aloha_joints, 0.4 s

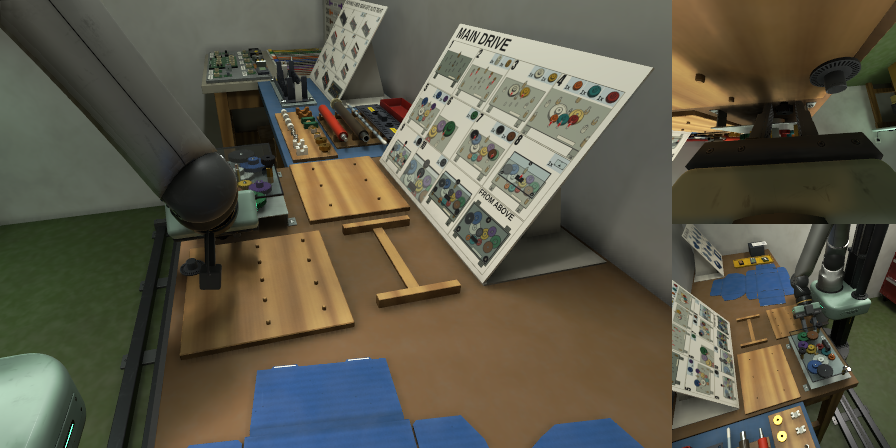R joints -64 23 -29 137 103 46 36, 314 367 16, 0 71 -70, -100 0 0, 32. Torso joints 396. Base. Camera 365 -201 362, 19 83 -53, 97 -23 -2
[-1.109, 0.402, -0.510, 2.382, 1.800, 0.799, 0.624, 0.29, 0.396, 0.000, 0.000, 0.000]

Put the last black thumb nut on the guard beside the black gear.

[-1.107, 0.397, -0.512, 2.385, 1.794, 0.799, 0.624, 0.18, 0.396, 0.000, 0.000, 0.000]
